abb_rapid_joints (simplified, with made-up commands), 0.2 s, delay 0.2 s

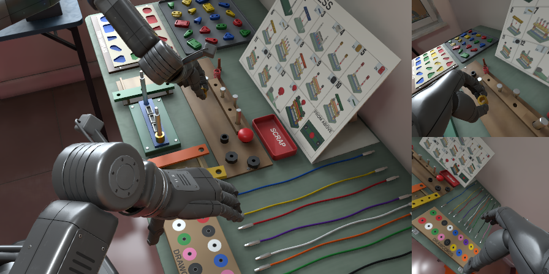R joints 126 73 -94 128 -96 74 -137, 438 -256 246, 0 0 -100, 97 25 0, 96, tips 15 -12 123, 21 106 124, 4 106 125, -13 107 122, -28 104 102. L joints 103 32 -109 101 53 -94 156, 583 204 66, 36 -9 -93, -24 -97 0, 14, tips 15 -32 124, 24 -59 126, 7 -61 125, -10 -40 59, -21 -39 54. Torso joints 175. Camera 377 -574 784, 18 64 -74, 96 -28 -1
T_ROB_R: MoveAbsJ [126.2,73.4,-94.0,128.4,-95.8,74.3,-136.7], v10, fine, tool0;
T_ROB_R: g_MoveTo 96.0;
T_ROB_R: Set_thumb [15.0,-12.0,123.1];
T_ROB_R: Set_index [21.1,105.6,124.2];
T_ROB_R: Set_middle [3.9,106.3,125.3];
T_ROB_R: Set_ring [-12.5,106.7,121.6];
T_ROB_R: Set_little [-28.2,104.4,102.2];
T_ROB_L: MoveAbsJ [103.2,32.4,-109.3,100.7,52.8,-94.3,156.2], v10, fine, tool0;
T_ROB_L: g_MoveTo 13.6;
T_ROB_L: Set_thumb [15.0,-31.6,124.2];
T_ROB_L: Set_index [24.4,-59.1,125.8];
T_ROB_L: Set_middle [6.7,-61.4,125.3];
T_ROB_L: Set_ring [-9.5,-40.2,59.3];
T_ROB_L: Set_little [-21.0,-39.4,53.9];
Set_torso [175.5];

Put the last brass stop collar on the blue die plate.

T_ROB_R: MoveAbsJ [126.6,73.4,-93.7,128.4,-95.5,74.6,-136.8], v10, fine, tool0;
T_ROB_L: MoveAbsJ [110.1,43.3,-112.0,114.9,49.2,-85.9,144.2], v300, fine, tool0;
T_ROB_L: g_MoveTo 0.0;
T_ROB_L: Set_thumb [16.1,-45.2,119.8];
T_ROB_L: Set_index [22.8,-51.6,123.3];
T_ROB_L: Set_middle [6.2,-54.9,122.5];
T_ROB_L: Set_ring [-10.0,-41.5,56.7];
T_ROB_L: Set_little [-21.2,-41.1,50.9];
Set_torso [173.4];
